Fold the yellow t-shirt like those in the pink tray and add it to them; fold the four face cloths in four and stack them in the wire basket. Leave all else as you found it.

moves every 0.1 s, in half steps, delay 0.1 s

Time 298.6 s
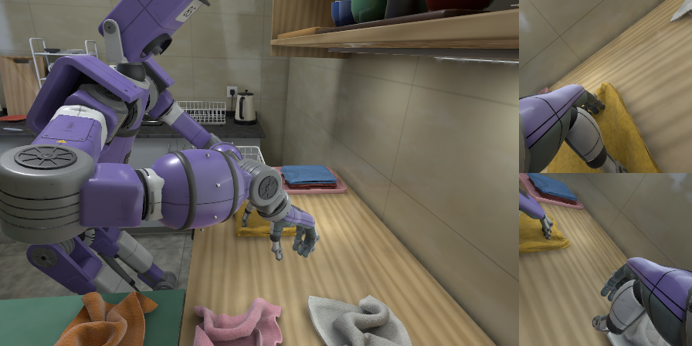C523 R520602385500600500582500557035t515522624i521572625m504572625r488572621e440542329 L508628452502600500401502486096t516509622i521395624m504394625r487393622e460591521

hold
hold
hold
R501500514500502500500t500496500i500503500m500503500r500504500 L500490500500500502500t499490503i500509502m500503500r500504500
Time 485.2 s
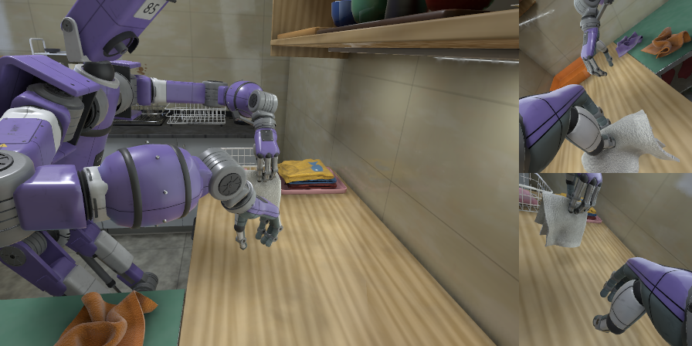C523 R500597387493600507576500565032t515523624i521570625m504571626r488570622e423545329 L505587450500600500483500599002t515468625i521451625m504451627r487453621e461542534

hold
hold
hold
hold
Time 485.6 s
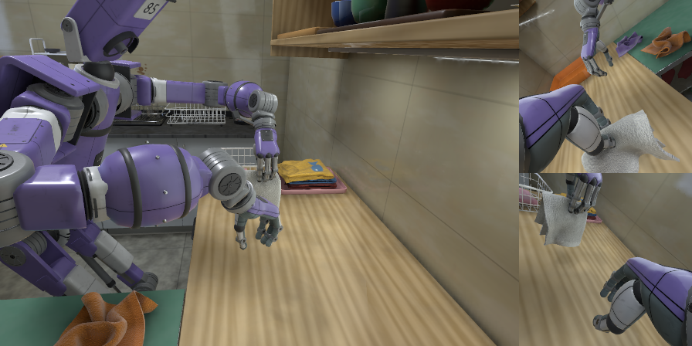C523 R500597387493600507576500565032t515523624i521570625m504571626r488570622e423545329 L505587450500600500483500599002t515468625i521451625m504451627r487453621e461542534

hold
hold
hold
hold
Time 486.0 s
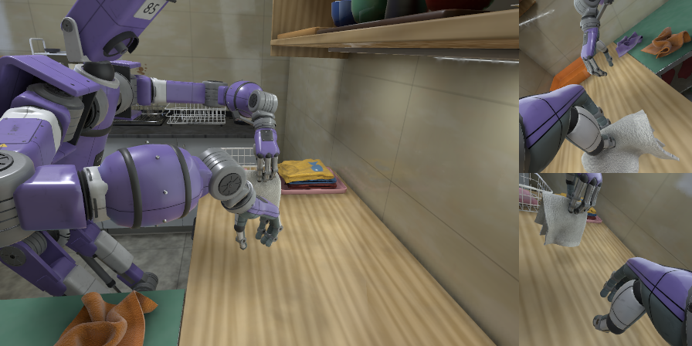C523 R500597387493600507576500565032t515523624i521570625m504571626r488570622e423545329 L505587450500600500483500599002t515468625i521451625m504451627r487453621e461542534

hold
hold
hold
hold
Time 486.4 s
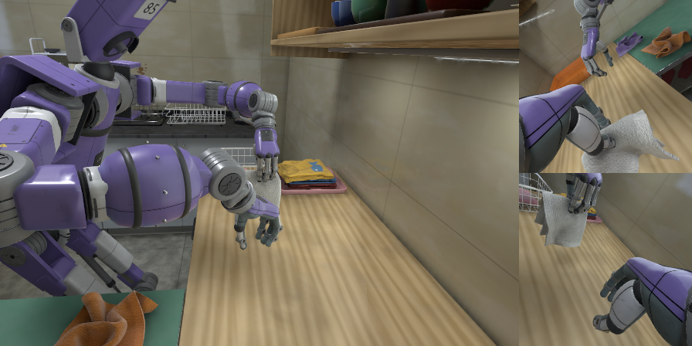C523 R500597387493600507576500565032t515523624i521570625m504571626r488570622e423545329 L505587450500600500483500599002t515468625i521451625m504451627r487453621e461542534

hold
hold
hold
hold
hold
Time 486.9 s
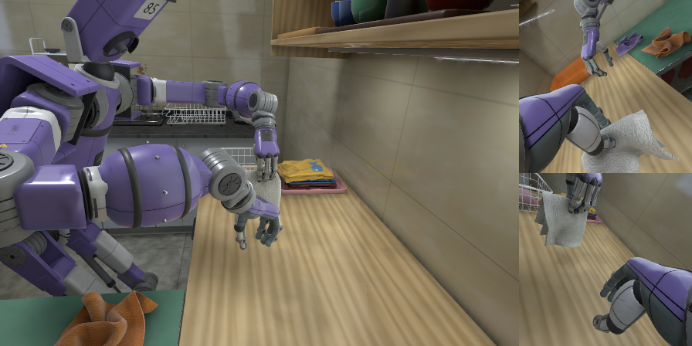C523 R500597387493600507576500565032t515523624i521570625m504571626r488570622e423545329 L505587450500600500483500599002t515468625i521451625m504451627r487453621e461542534

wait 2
E503500
E521500
E551500
E582500
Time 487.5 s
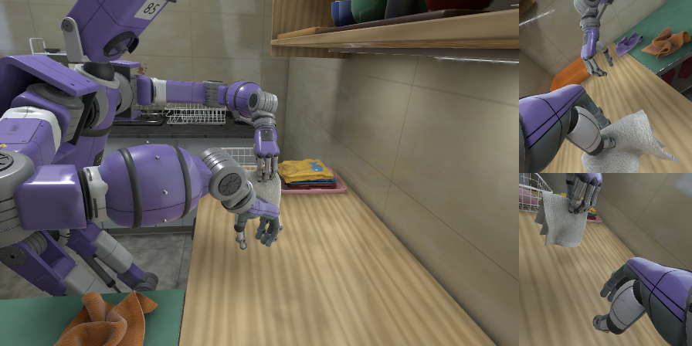C523 R500597387493600507576500565032t515523624i521570625m504571626r488570622e423545329 L505587450500600500483500599002t515468625i521451625m504451627r487453621e461542534

E601500
E600500
E578500
hold
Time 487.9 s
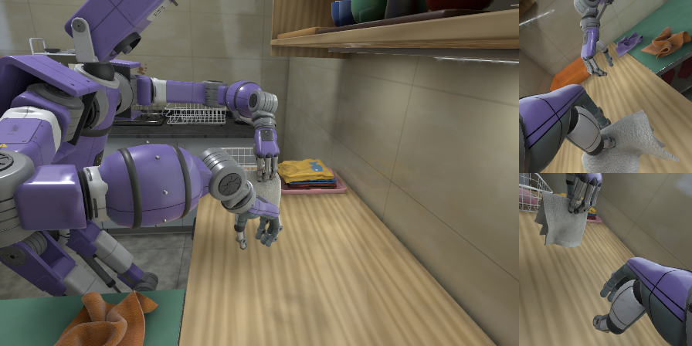C523 R500597387493600507576500565032t515523624i521570625m504571626r488570622e423545329 L505587450500600500483500599002t515468625i521451625m504451627r487453621e461542534

hold
hold
hold
hold
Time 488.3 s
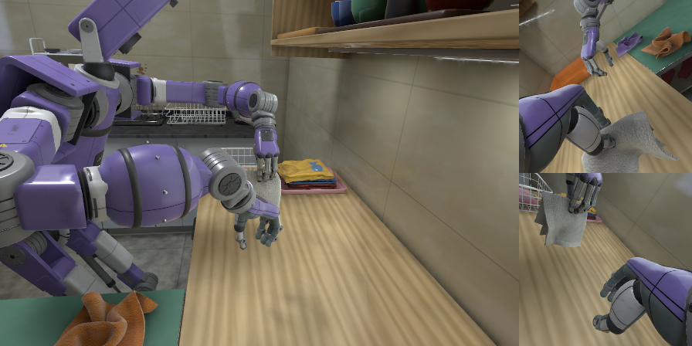C523 R500597387493600507576500565032t515523624i521570625m504571626r488570622e423545329 L505587450500600500483500599002t515468625i521451625m504451627r487453621e461542534

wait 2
L499494508500496500500e497488508
L499488515500492500500
L498482523500488500500
L497482526500488500500
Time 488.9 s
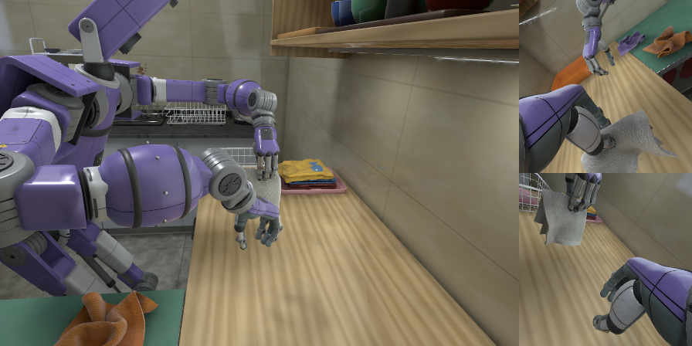C523 R500597387493600507576500565032t515523624i521570625m504571626r488570622e423545329 L505586452500600500480500598002t514468625i521451625m504450627r487453621e460540536

L496478533500486500500
L495474537500482500500
L494470540500480500500
L492470546499478502500
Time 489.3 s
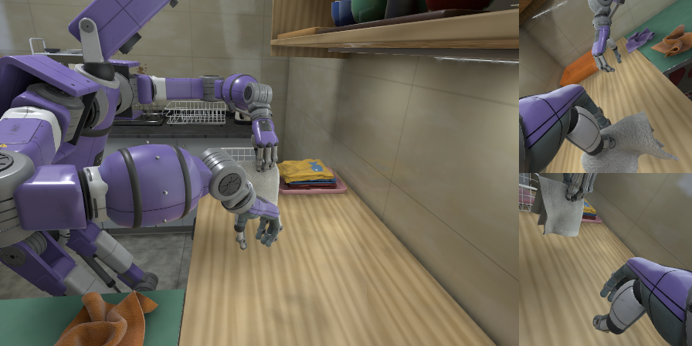C523 R500597387493600507576500565032t515523624i521570625m504571626r488570622e423545329 L504581459500600500468500595002t514468624i521451625m504450627r487453621e455536544

L491468552499476502500
L490468556502474501500e463472542
L488466562502472501500
L485468565500468500500
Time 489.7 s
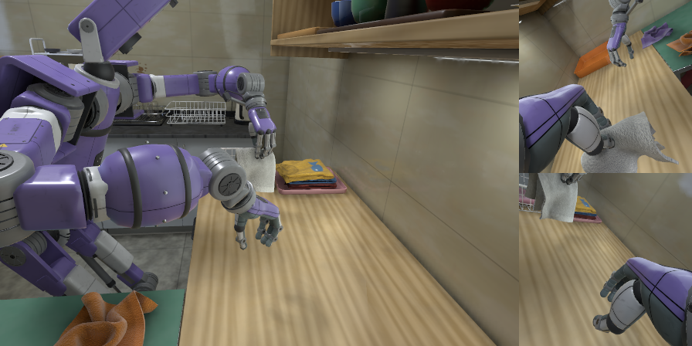C523 R500597387493600507576500565032t515523624i521570625m504571626r488570622e423545329 L502575469500600500453500588002t513467624i521451625m504450627r487453621e449533551

L484474567500468500500
L485476569500468500500
L486482567502470501500
L484488567501470503500
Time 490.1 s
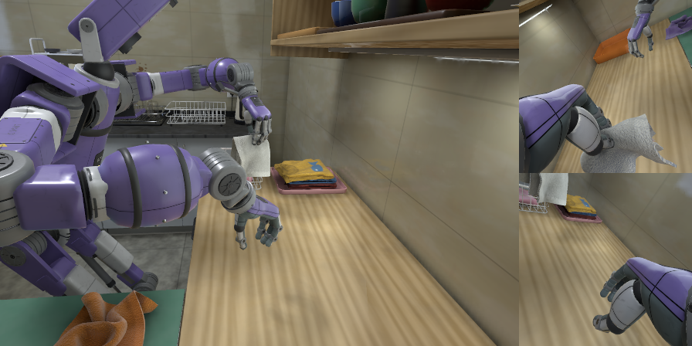C523 R500597387493600507576500565032t515523624i521570625m504571626r488570622e423545329 L499569483500600500434501575001t512467624i521452625m504450627r487453621e438530560

L483492564499470502500
L481492563500468500500
L479494563502468501500
L478494565502470501500
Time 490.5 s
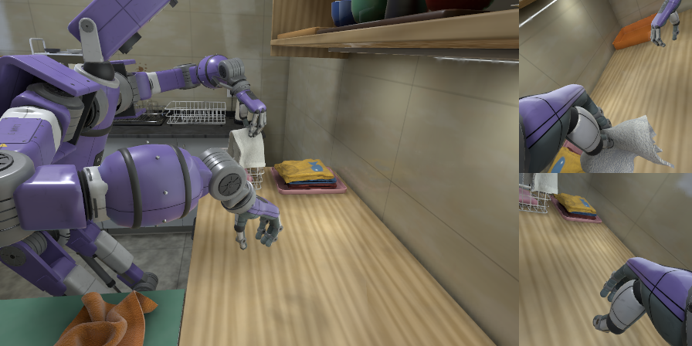C523 R500597387493600507576500565032t515523624i521570625m504571626r488570622e423545329 L495567497500600500419500558001t512466624i521452625m504449628r487453621e427530567

L478496565500470500500m501517490
L476496566500468500500
L474496565502468501500
L475496563500470500500
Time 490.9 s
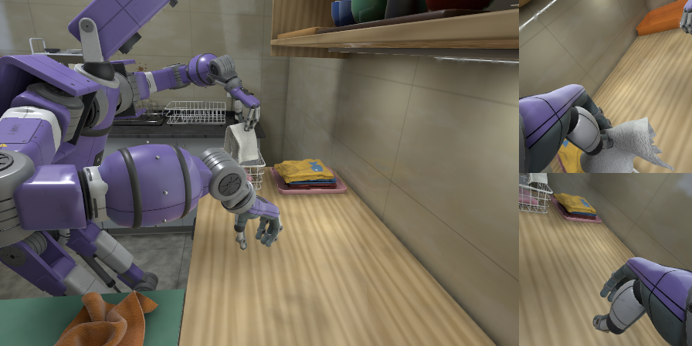C523 R500597387493600507576500565032t515523624i521570625m504571626r488570622e423545329 L491566511500600500407500538000t511466624i521452625m504449628r487453621e415531572

L475496563500470500500
L475498563499468502500
L475500563501470503500
L475504563501472503500
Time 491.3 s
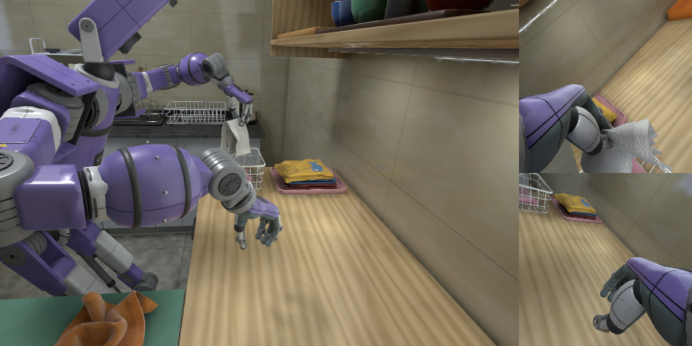C523 R500597387493600507576500565032t515523624i521570625m504571626r488570622e423545329 L485565525500600499401500516000t511466624i521453625m504449628r487453621e403532575

L472514564501476503500
L472526564500478504500
L472540560500478506500
L471552551500478506500
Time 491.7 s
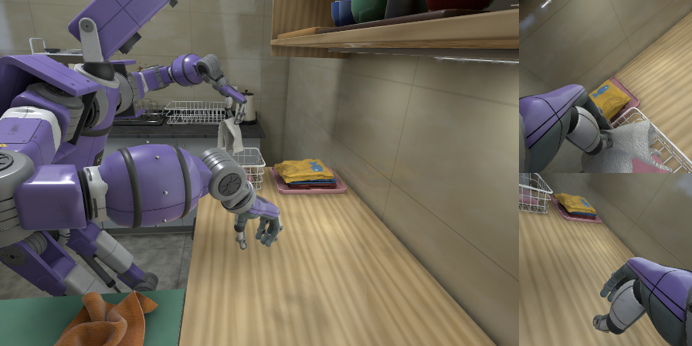C523 R500597387493600507576500565032t515523624i521570625m504571626r488570622e423545329 L479568538498600500400498497000t511466624i521453625m504449628r487453621e392534576

L476558530501486509500e470510500
Re500494500 L481564510501494509500e487512500
L485566501498498510500
L485554499499500508500
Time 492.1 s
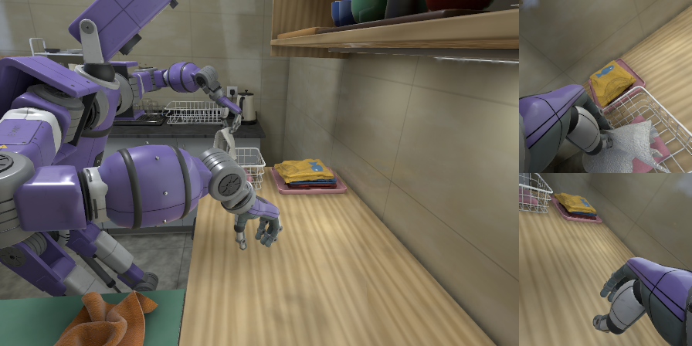C523 R500598387493599507576500565032t515523624i521570625m504571626r488570622e423545329 L474581546492600499401492486000t510466624i521453625m504449627r487453621e386536576

L479548499500500513500
L475536497499500515500
L474528497497500514500
L474520497498500512500
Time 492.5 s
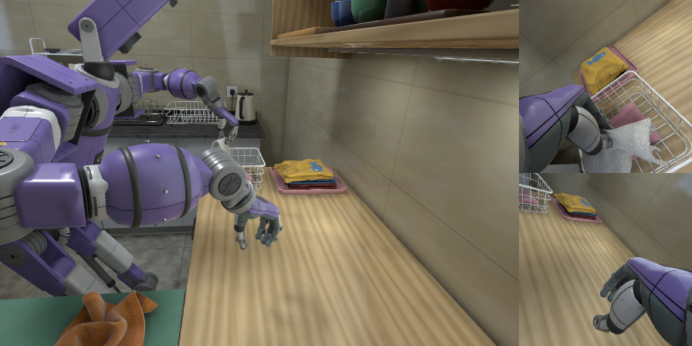C523 R500597387493600507576500565032t515523624i521570625m504571626r488570622e423544329 L469591545484599498402484486000t510466624i521453625m504449627r487453621e385536576

L476514495498500510500
L482510496499500508500
L490504498500500506500
hold
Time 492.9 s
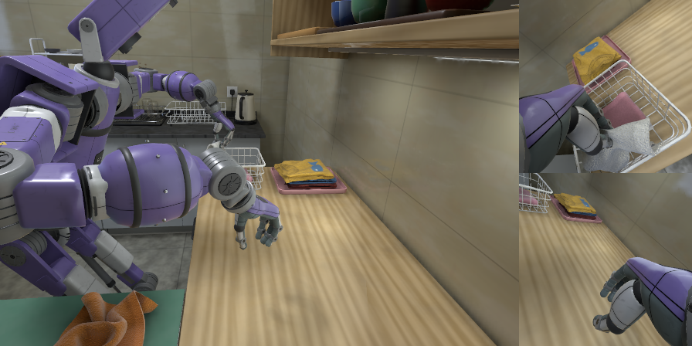C523 R500597387493600507576500565032t515523624i521570625m504571626r488570622e423544329 L464594544476597497404476487000t510466624i521453624m504449627r487453621e384536576

L500500500
hold
hold
hold
